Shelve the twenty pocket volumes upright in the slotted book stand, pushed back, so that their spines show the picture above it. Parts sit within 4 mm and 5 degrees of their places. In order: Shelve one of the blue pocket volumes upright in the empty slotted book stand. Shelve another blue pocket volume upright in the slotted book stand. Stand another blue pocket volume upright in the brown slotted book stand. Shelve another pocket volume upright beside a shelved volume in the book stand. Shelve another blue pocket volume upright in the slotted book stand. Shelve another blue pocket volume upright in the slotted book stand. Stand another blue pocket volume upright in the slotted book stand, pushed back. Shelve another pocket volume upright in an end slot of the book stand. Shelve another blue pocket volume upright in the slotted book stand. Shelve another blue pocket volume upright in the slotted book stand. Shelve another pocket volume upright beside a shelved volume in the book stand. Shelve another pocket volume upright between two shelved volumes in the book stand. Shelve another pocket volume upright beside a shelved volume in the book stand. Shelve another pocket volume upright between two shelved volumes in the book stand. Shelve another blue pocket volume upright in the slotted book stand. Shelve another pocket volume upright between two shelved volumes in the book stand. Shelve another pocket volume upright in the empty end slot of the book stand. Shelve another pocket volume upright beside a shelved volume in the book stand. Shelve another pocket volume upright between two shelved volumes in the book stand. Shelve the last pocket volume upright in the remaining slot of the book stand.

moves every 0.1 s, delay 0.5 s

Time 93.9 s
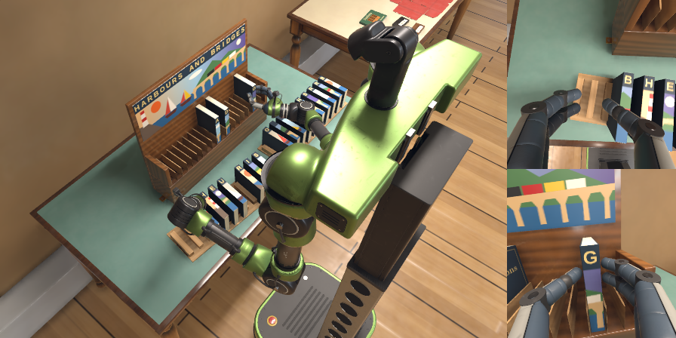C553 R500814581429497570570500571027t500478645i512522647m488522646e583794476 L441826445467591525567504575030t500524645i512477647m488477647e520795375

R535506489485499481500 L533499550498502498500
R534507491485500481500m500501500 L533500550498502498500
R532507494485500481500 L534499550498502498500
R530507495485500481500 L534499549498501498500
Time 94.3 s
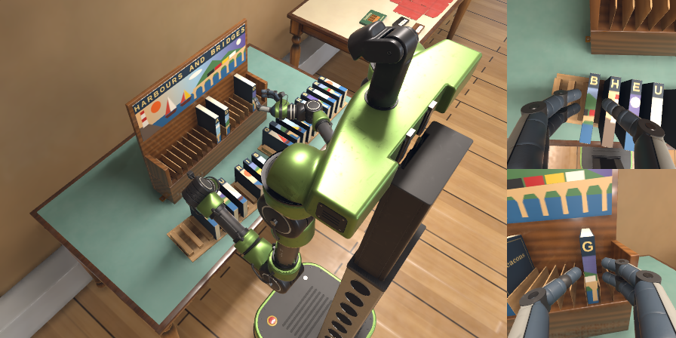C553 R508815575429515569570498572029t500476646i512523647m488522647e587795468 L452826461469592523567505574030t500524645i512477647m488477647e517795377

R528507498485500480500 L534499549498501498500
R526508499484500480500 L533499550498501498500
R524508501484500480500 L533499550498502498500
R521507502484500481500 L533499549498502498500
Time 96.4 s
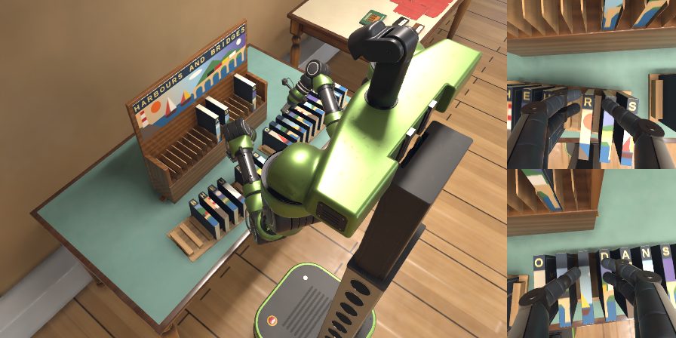C553 R534826573475592530564492577030t500476646i512523647m488523647e582791487 L483826509476596513572508569030t500524645i512477647m488477647e509788409

R500499498
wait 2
B496500500
L500499499 B484502501
B469504501
B461505501
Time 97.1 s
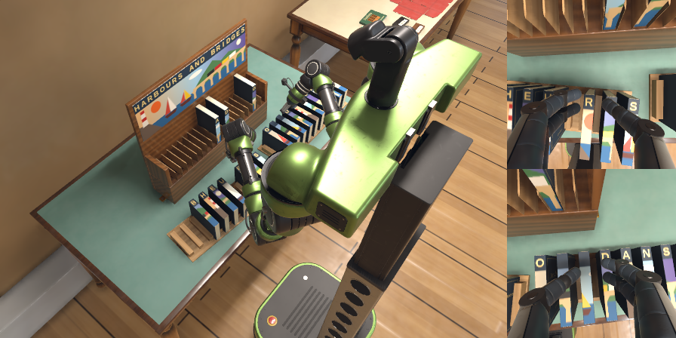C553 R534826572475592530564492577030t500476646i512523647m488523647e582791487 L483826509476596513572508569030t500524645i512477647m488477647e509789409

B464504502
B476503501
hold
hold
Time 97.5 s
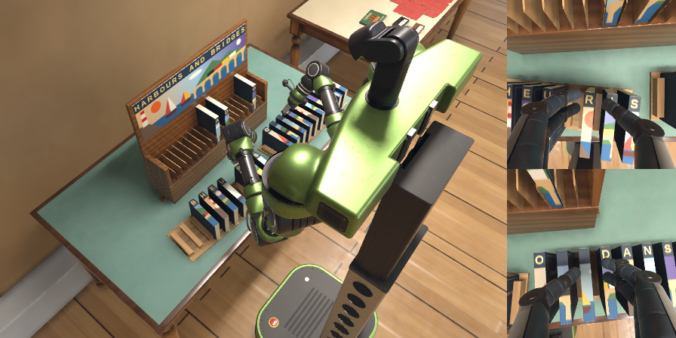C553 R537827569475592530564493577030t500476646i512523647m488523647e586791482 L486827505477596513572508569030t500524645i512477647m488477647e513789404

hold
hold
hold
hold
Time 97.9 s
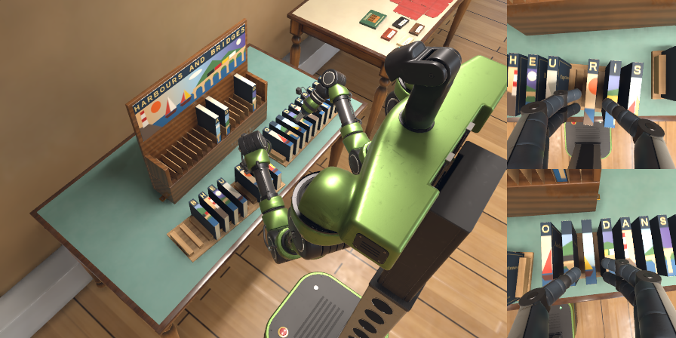C553 R547824558474591531564492577030t500476646i512523647m488523647e594791475 L496824494476596514572508569030t500524645i512477647m488477647e521788396

hold
hold
hold
hold
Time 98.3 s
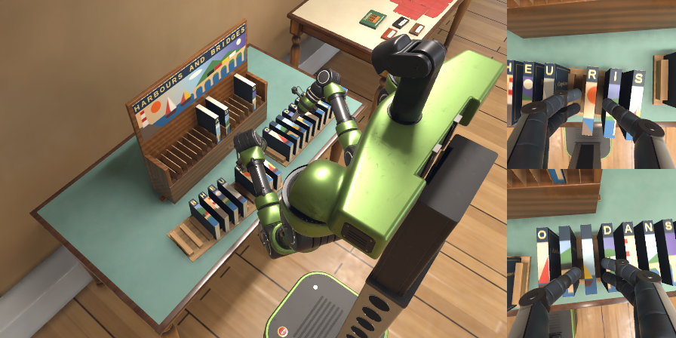C553 R544826561475592530563492577030t500476646i512523647m488523647e593791475 L493826497477596513572508569030t500524645i512477647m488477647e520789396

hold
hold
hold
R489506507498500497500 L496507501498500498500
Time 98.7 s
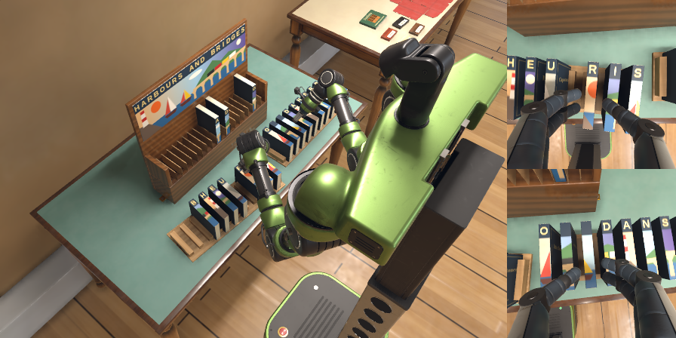C553 R545826560474592530564492577030t500476646i512523647m488523647e593791475 L494826496476596513572508569030t500524645i512477647m488477647e521788396

R477515517496500495500 L490516506496499495500
R467522525495501493500 L486522509494499493500
R466523526494501492500 L486523510493499492500
R475516518 L490517506
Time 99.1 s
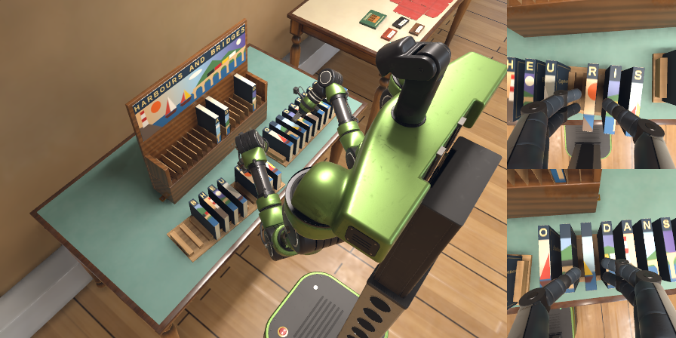C553 R545826560474592530564492577030t500476646i512523647m488523647e593791475 L494826496476596513572508569030t500524645i512477647m488477647e521789396

L495509502
hold
hold
L501499498500500500500
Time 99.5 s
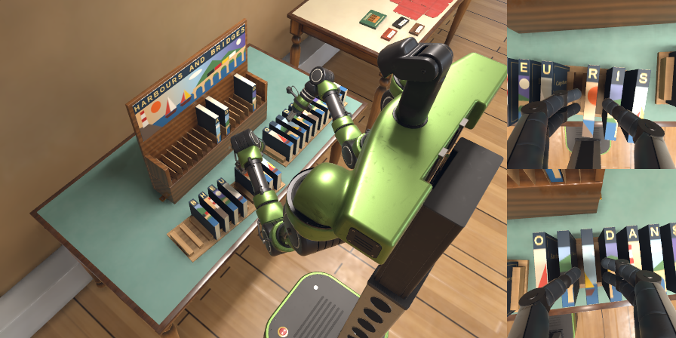C553 R537832566481595525563492577030t500476646i512523647m488523647e588787485 L491832499482598507572508569030t500524645i512477647m488477647e517786402

hold
hold
hold
R500499499 L500499499
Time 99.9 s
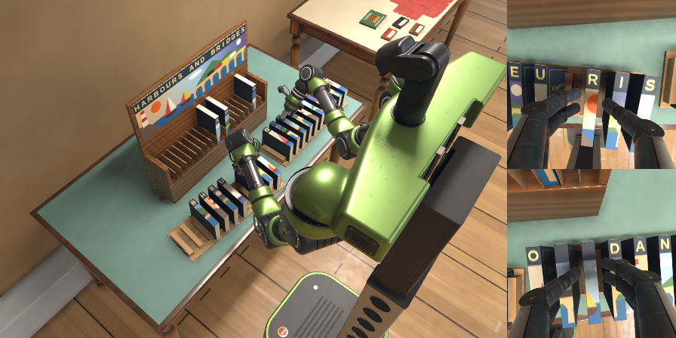C553 R534834569483596524564492577030t500476646i512523647m488523647e586785488 L490834500485599505572508569030t500524645i512477647m488477647e516785404

R500499499 L500499499
hold
R500499500 L500500500
hold
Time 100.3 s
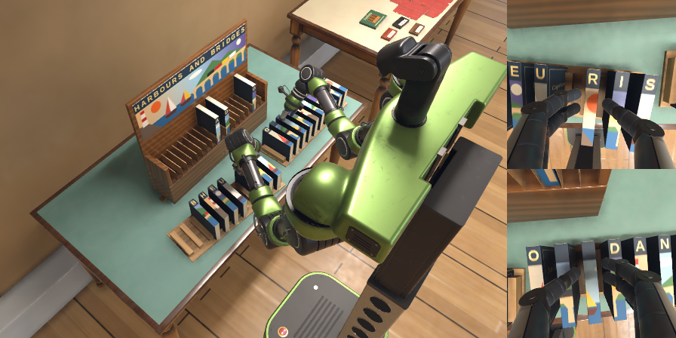C553 R534834569483596524563492577030t500476646i512523647m488523647e585785488 L490834500485599505572508569030t500524645i512477647m488477647e516784404

hold
hold
hold
R497510500496500494500 L497509500495500495500
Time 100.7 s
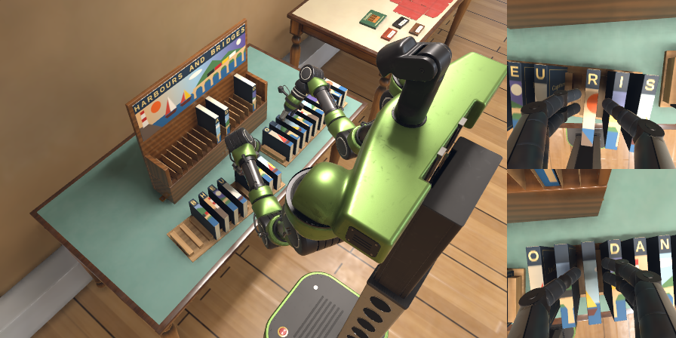C553 R534834569483596524563492577030t500476646i512523647m488523647e585785489 L490834500485599505572508569030t500524645i512477647m488477647e516784404

R495520501491501489500 L495519502490499491500
R494526502488501486500 L494525503487499488500
R495525502488501486500t500504500i500495500m500495500 L496525502487498487500t500496500i500504500m500504500
R497519500492501490500t500505500i500494500m500494500 L497519500491499490500t500495500i500505500m500505500
R500511498496501494500t500505500i500494500m500494500 L499512498t500495500i500505500m500505500
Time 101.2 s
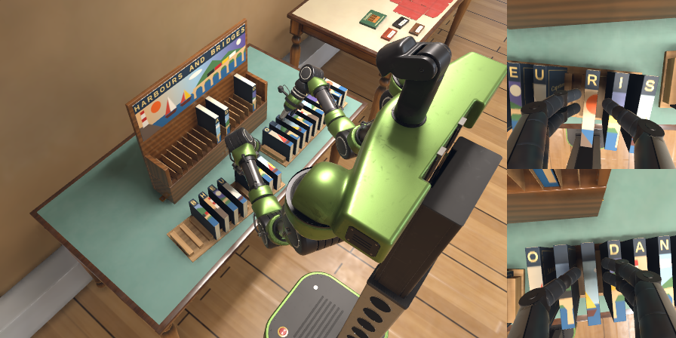C553 R534834569483596524564492577030t500476646i512523647m488523647e585785489 L490834500485599505572508569030t500524645i512477647m488477647e515784405

Rt500499500i500494500m500495500 Lt500495500i500505500m500505500
Rt500505498i500496498m500497499 Lt500497499i500503499m500503499
Rt500514495i500490496m500491497 L501500499t500488495i500509496m500510496
R501499498t500522490i500485493m500486494 L501498499500500501500t500480491i500516494m500516494
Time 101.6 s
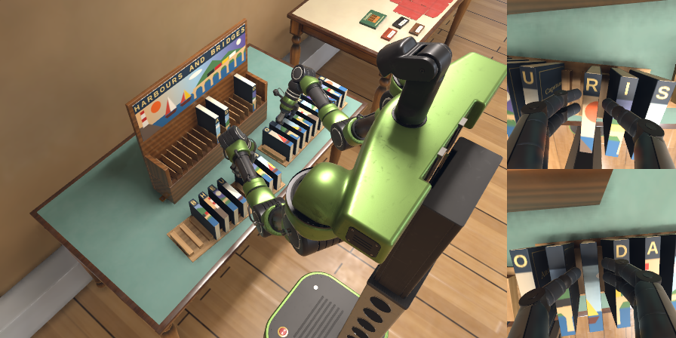C553 R532842570497599512563493577025t500478645i512521647m488521647e579778498 L488842501497600491572508569026t500522645i512479647m488479647e510777415

R501479498502500503500t500523490i500483493m500483493 L501490499502500503500t500478490i500517493m500517493
R501456497505500506500i500482493 L501481498505499506500i500518493m500518493
R502434497509500511500m500482493 L502469498509499510500
R502424496511500514500 L503460496512499513500
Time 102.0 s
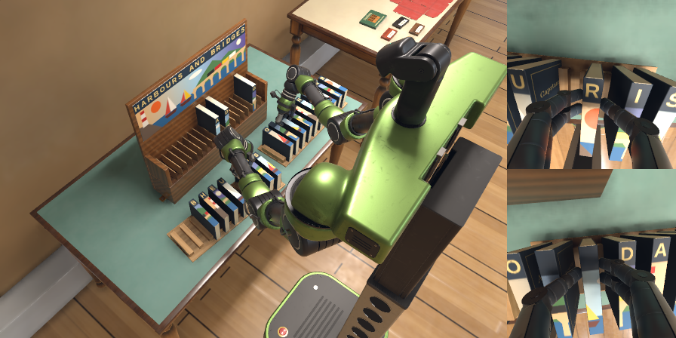C553 R532843570501599510563492577020t500480645i512517647m488517647e578777499 L488844501501599489572507569021t500519646i512481647m488481647e509775416

R503420495513500516500 L502452495514499515500
R502420495514500517500 L501447494515499516500
R498422491514500517500 L498444492515498517500
R493425485514500517500 L496442489515498517500
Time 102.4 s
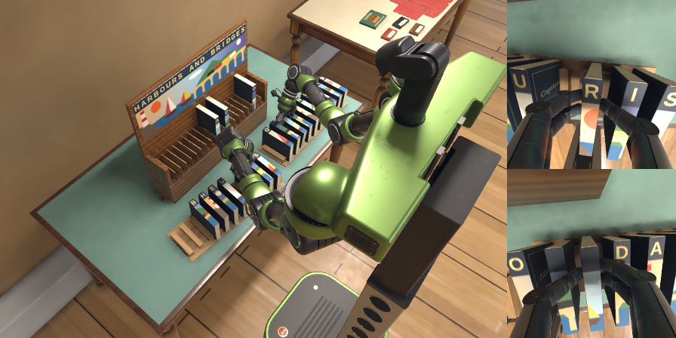C553 R532837570497599513564492577018t500482644i512517646m488517647e580780496 L488841501497600491572508569018t500517645i512482646m488482646e511779412

R483432474514500517500 L492442484515498517500
R474441461514500517500 L489444480515499517500
R467453451514500518500 L484448476515499517500
R463465446514500518500 L480453473515499517500
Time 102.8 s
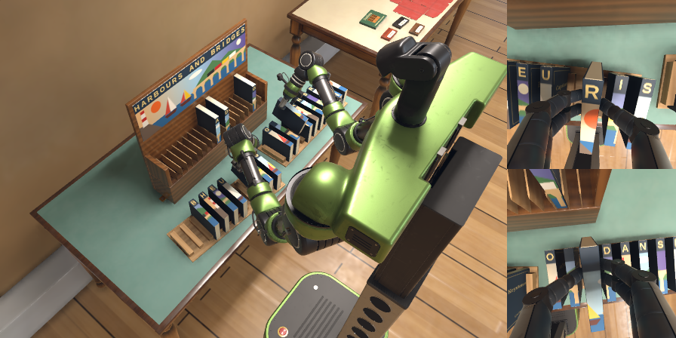C553 R532812570480594527565492575018t500482644i512517646m488517647e585784490 L488827500481598507570509571018t500517645i512482646m488482646e517785403

R462477444515500518500 L475459470515498517500
R461488443515499518500 L472466468515498517500
R462498442515499518500 L469475467515498517500
R462505442514499518500 L468483468516498517500
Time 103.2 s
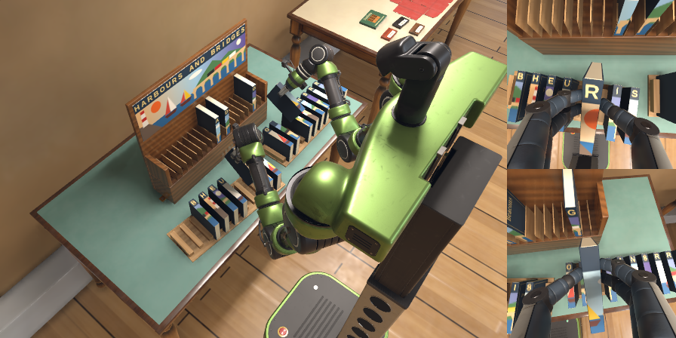C553 R526792562464584541567493574018t500482644i512517646m488517647e587788482 L485809497463590522567509574018t500517645i512482646m488482646e521789394

R462512442514500518500 L468492470516499517500
R462518442515500519500 L471498474516499518500
R462523442515500519500 L474505478515499518500
R463528443515500518500 L478510482515498518500
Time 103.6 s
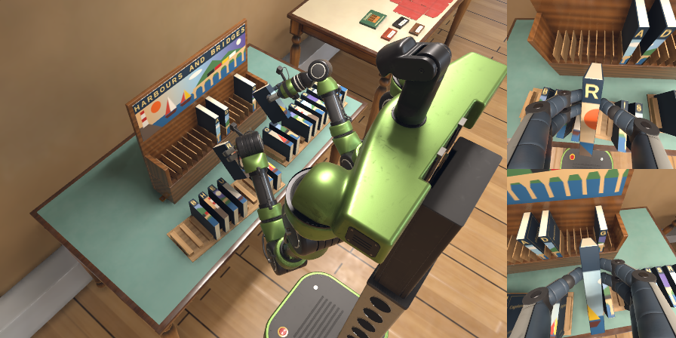C553 R513785546450568553568494573018t500482644i512517646m488517647e591794464 L477797488448577535564508577018t500517645i512482646m488482646e523793382

R466531447515500518500 L482516485516498517500
R470533453515499518500 L486520489516498517500
R477534465515499518500 L489523493516498517500
R485534478514500518500 L492524497515498517500
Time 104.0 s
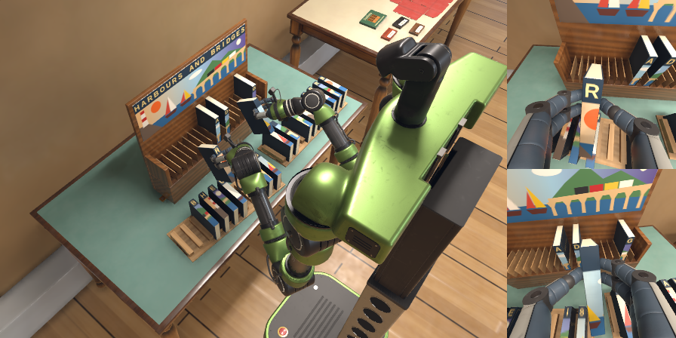C553 R500788528438548562569496572018t500482644i512517646m488517647e603795447 L466794480435559547562506578018t500517645i512482646m488482646e529795368

R489532493513500516500 L492524501514498516500
R491528503512501514500 L490522504513498514500
R490523509511501512500t500520491m500482492 L488520506511498513500
R490520510510501511500 L487519506510498511500
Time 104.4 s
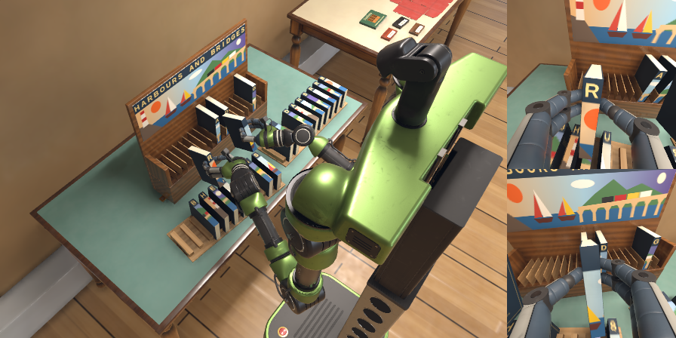C553 R488797512431525568569498572018t500482644i512517647m488517646e613794442 L460798476425538554560504580018t500517645i512482646m488482646e534795358

R491517509508501510500 L488518505508498510500
R495511506506501507500 L492513503506498507500
hold
R500500501 L499501499
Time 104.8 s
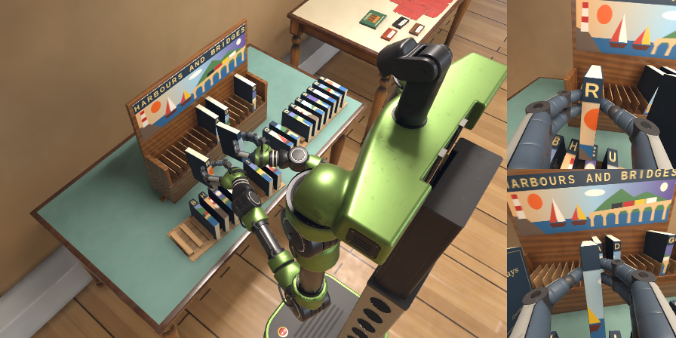C553 R484806509428503569569500572018t500482644i512517647m488517646e611795443 L457805477420517557558501581018t500517645i512482646m488482646e535795357

hold
hold
hold
R500498500502500501500 L500498500500501501500
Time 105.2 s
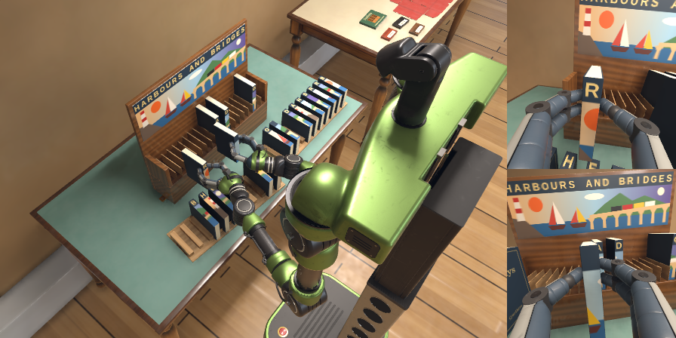C553 R481811512429491570570501571018t500482644i512517647m488517646e607795445 L453811479418505557557499582018t500517645i512482646m488482646e533795360

R498498501503499502500 L498498502500501502500
R492498506 L493497506
R487498510 L487497510
R488498510501500501500 L488498509
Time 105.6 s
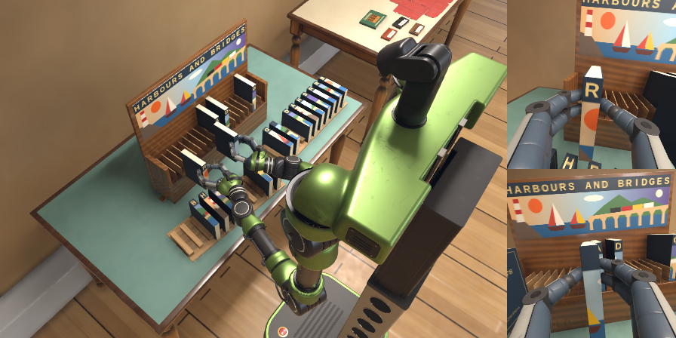C553 R481811512429490570570500571018t500482644i512517647m488517646e606795446 L453811479417503556556499583018t500517645i512482646m488482646e533795360

R492498506
hold
L501498500
hold
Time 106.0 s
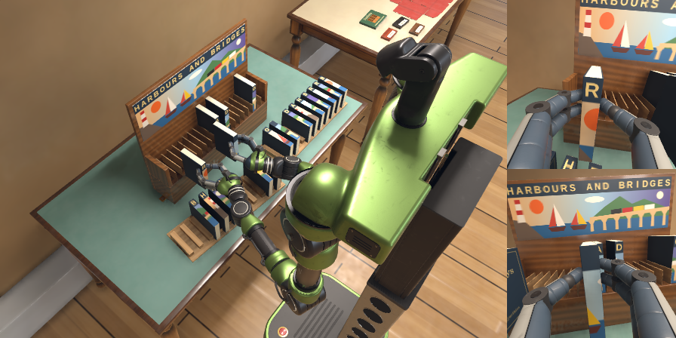C553 R480811513429487569570500572018t500482644i512517647m488517646e604795447 L452811480418502557557500582018t500517645i512482646m488482646e532795362

hold
hold
Ri500481492
hold
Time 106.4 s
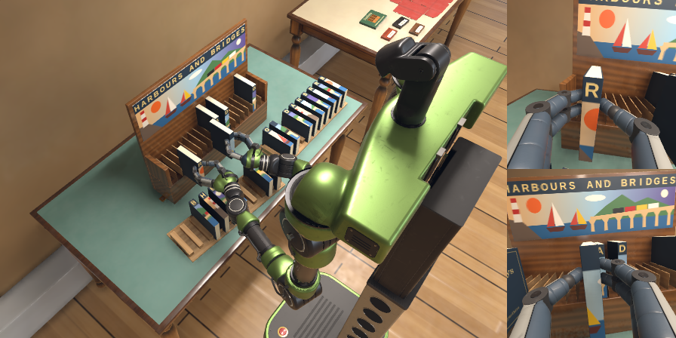C553 R477811516429487569570500572018t500482644i512517647m488517646e601795448 L449811483418502557557500582018t500517645i512482646m488482646e531795364

hold
hold
R489500509 L491499508
R476502520501499501500 L478500518
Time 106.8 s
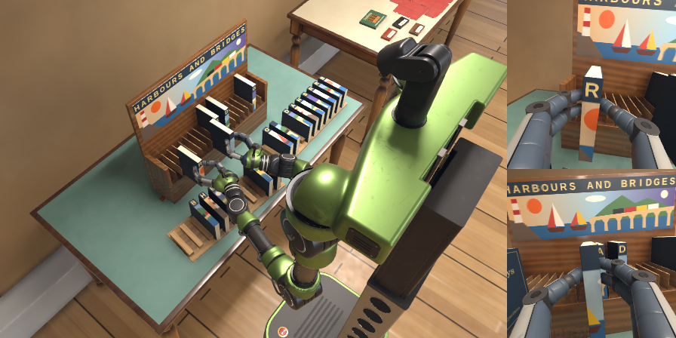C553 R477811515429487569570500572018t500482644i512517647m488517646e601795448 L449811483418502557557500582018t500517645i512482646m488482646e530795364

R464504530 L465502528
R459506533t500516494i500486494m500487495 L456504534
R466505528t500505499i500495499m500495499 L457504534
R477503519t500499500i500501500m500501500 L462503531t500484494i500514495m500514495
R489501509t500498500i500502500m500502500 L473501521t500495498i500505498m500505498
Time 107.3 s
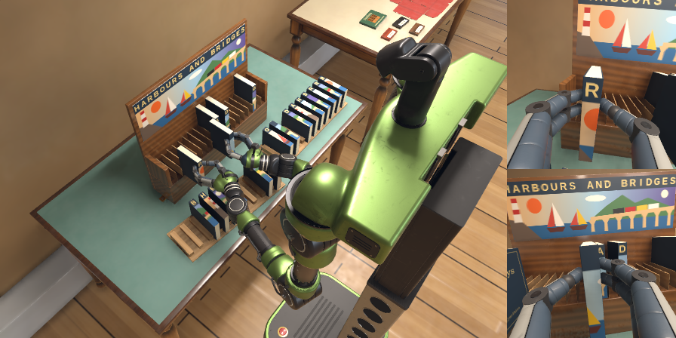C553 R475811517429487569570500572018t500482644i512517647m488517646e598795450 L448811484418502557557500582018t500517645i512482646m488482646e529795367

R498500501499500500500t500497500i500503500m500503500 L483500513t500501500i500499500m500499500
R509504494498501499500i500503500 Lt500502500i500498500m500498500
R519509489497502497500t500498500m500502500 L498499501t500503500i500497500m500497500
R523515494494503494500i500503500m500502500 L506500495t500503500i500497500m500497500
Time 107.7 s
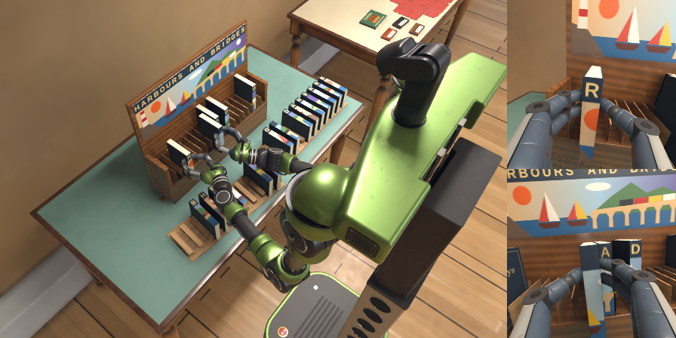C553 R463813527429486568569500572020t500481645i512518647m488517646e585793458 L435813495418502557557500582018t500517645i512482646m488482646e519793380

R521517502492505492500t500499500m500502500 L513500489t500502500i500498500m500498500
R513516510492505492500 L519500485499501499500
R504514514493504493500 L521500483498501497500t500501500i500499500m500499500
R493509517 L523501478496501495500
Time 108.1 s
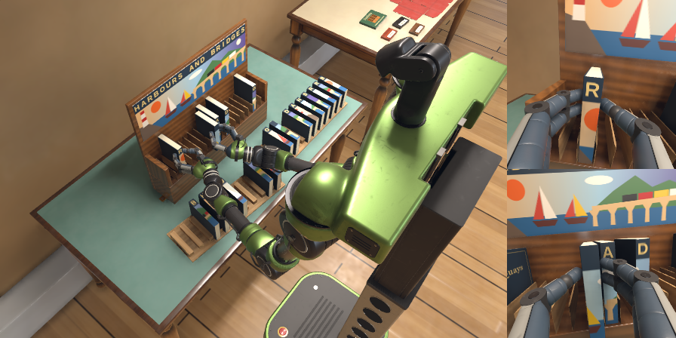C553 R463814527429487569569500572026t500478645i512521647m488520646e586794458 L429813499418502557557500582023t500520645i512480647m488480646e515791385

R485506520t500502500 L525501474495501493500t500501500
R485504518 L525502469494501492500
R492503512t500502499i500498499 L523502466494500492500t500501500
R503502502497501497500t500506499i500495499m500498500 L519503461494500492500
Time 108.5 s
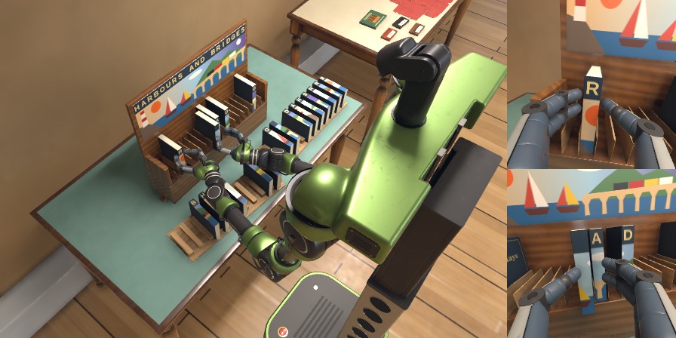C553 R468820528431498572572500569030t500475645i512523647m488522646e589794456 L433813496418503557558500582028t500522645i512478647m488478646e519793380

R511501493494501494500t500509497i500493498m500495499 L515503458494500492500
R516500482491501489500t500513497i500492498m500493499 L510503455494501492500
R517499470488501486500i500496498 L506503453494501492500
R511498459486501485500t500497502i500506501m500504501 L501504451494501492500
